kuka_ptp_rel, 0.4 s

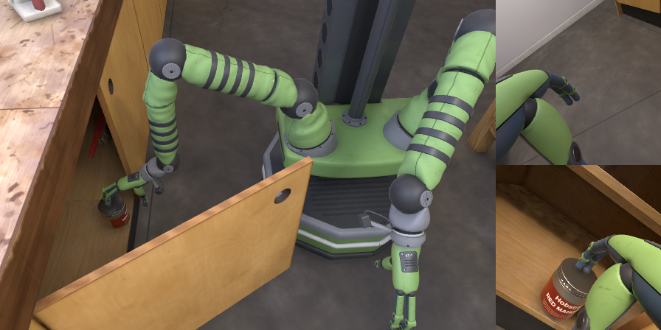R joints 79 37 -4 120 4 -51 -1, 149 -813 103, 2 -29 -96, 8 -95 29, 107, tips 15 -20 143, 23 102 144, 6 102 144. L joints -55 47 -24 92 -40 31 66, 633 -119 390, 0 0 -100, -100 0 0, 118, tips 15 27 141, 23 -110 144, 6 -110 144. Torso joints 25. Camera 939 -458 1217, -64 5 -76, 7 100 1

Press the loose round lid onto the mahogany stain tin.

R: PTP_REL {A1 0.82, A2 2.35, A3 1.10, A4 -0.25, A5 0.24, A6 -2.13, A7 -0.57}
L: PTP_REL {A1 0.00, A2 0.05, A3 0.02, A4 -0.07, A5 0.02, A6 0.06, A7 -0.02}
